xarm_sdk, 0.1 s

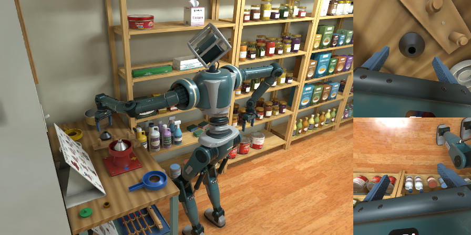R -4 -449 756, -1 0 -100, 0 100 0, 110. L 573 455 870, -1 1 -100, -26 97 1, 100. Base. Camera -937 1218 1751, 65 -62 -45, -69 -72 0
right.set_servo_cartesian([-3.8, -449.1, 755.9, 179.8, -0.3, -180.0])
right.set_gripper_position(850)
left.set_servo_cartesian([572.8, 455.4, 870.2, 179.3, -0.6, -165.0])
left.set_gripper_position(769)
base.move(0.0, 0.0, 0.0)

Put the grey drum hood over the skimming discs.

right.set_servo_cartesian([-3.7, -448.9, 756.2, 179.8, -0.3, -180.0])
left.set_servo_cartesian([574.5, 456.7, 850.4, 179.3, -0.6, -165.0])
